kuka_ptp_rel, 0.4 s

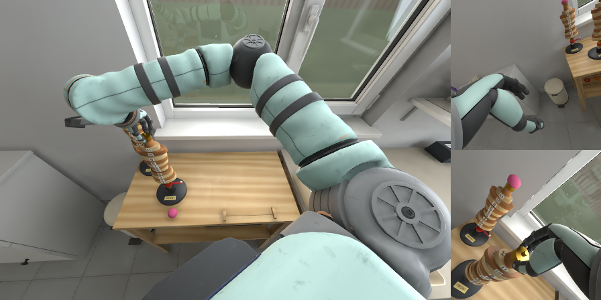R joints 106 34 -84 95 111 -118 153, 500 -26 362, 0 0 -100, 86 -51 0, 22, tips 13 22 104, 19 57 105, 4 56 105. L joints -44 63 77 121 136 -103 37, 220 500 406, 0 -21 -98, -100 -1 0, 51, tips 12 -7 104, 18 -71 105, 3 -71 105. Torso joints 315. Base. Head -33 45. Camera 90 -41 683, 55 -38 -74, -54 -84 3

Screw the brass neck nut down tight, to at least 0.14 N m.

R: PTP_REL {A1 -5.31, A2 3.71, A3 6.22, A4 4.32, A5 -6.36, A6 3.27, A7 -7.49}
R: GRIP(25.0)
R: SET_thumb({thumb_x -3.1, thumb_y -11.6, thumb_z 2.5})
R: SET_index({index_x 1.1, index_y 10.1, index_z 2.3})
R: SET_middle({middle_x 0.0, middle_y 5.0, middle_z 0.8})
L: PTP_REL {A1 -0.18, A2 0.16, A3 0.43, A4 0.02, A5 0.30, A6 -0.09, A7 0.21}
L: GRIP(51.3)
SET_torso({t1 -1.7})
